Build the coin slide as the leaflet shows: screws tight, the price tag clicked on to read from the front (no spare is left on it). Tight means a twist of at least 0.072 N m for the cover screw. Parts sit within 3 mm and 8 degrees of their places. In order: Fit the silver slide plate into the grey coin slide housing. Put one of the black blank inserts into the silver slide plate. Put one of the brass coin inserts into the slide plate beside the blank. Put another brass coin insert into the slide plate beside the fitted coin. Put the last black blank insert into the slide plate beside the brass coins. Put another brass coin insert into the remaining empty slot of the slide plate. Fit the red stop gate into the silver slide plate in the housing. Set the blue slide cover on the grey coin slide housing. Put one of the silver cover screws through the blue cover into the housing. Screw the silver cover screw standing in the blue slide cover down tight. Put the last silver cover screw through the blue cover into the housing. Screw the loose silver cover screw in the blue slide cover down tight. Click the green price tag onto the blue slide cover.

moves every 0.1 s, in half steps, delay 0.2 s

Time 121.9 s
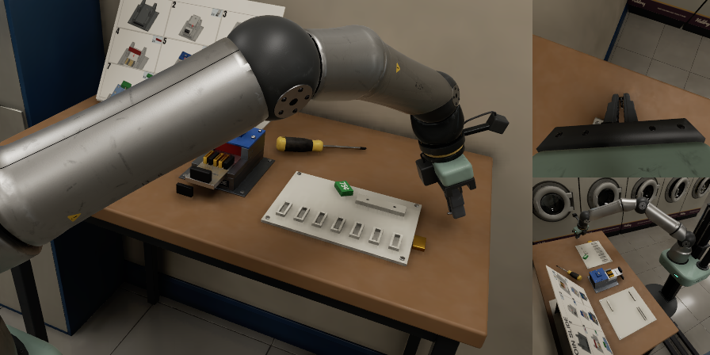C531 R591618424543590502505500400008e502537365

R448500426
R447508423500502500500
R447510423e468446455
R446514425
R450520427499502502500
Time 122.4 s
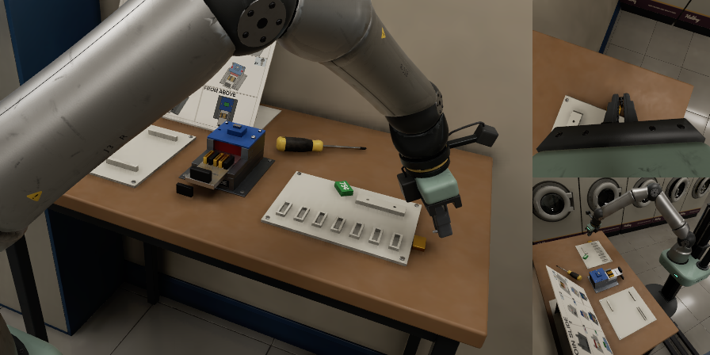C531 R578617406543590502504500400008e495520354

R457526439
R469532453
R483528475
R494520493
R500514500
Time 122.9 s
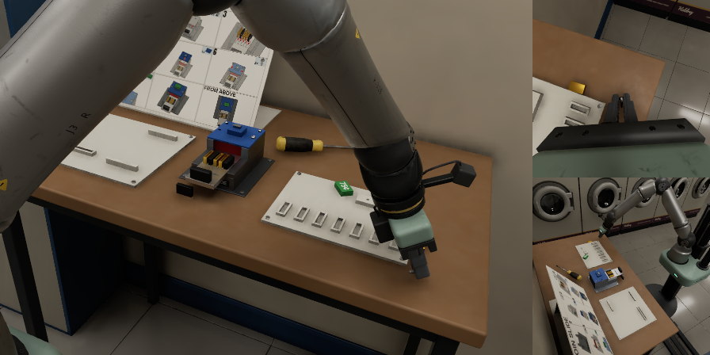C531 R566624389542591501503500400008e487511347

R500510500
R500506500
R500506500
hold
hold
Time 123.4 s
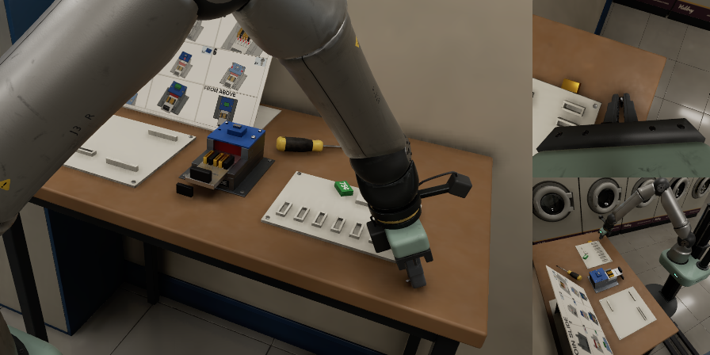C531 R566627389542591501503500400008e488512348

hold
R499500502500500500510
hold
hold
hold
hold
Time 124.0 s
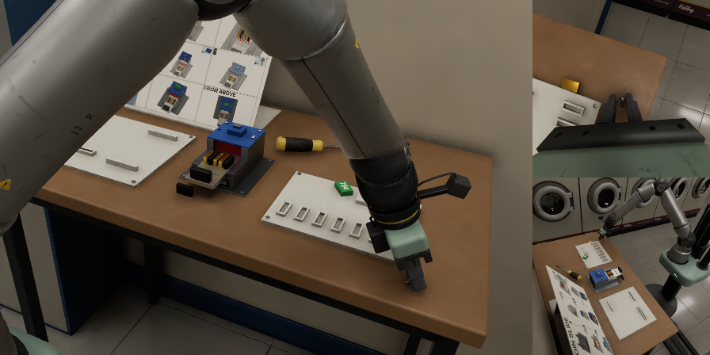C531 R566627389542591501503500400018e488512348

hold
R500468500
R503444499498500504500
R505468498498500523500
R509506500499500546508
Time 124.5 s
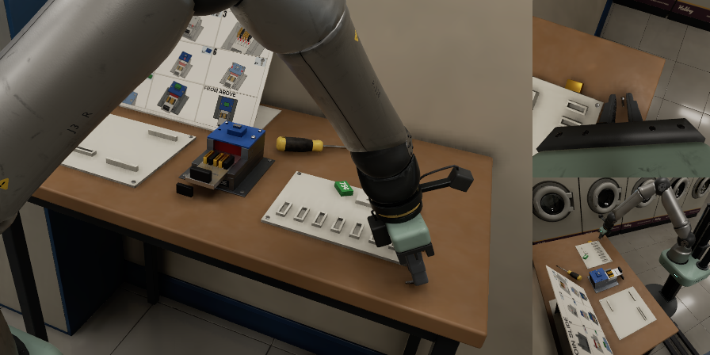C531 R566622389542591501503500400018e487511347

R507520499499500556500
R502518501500500555500
R502512501500500533500
hold
hold
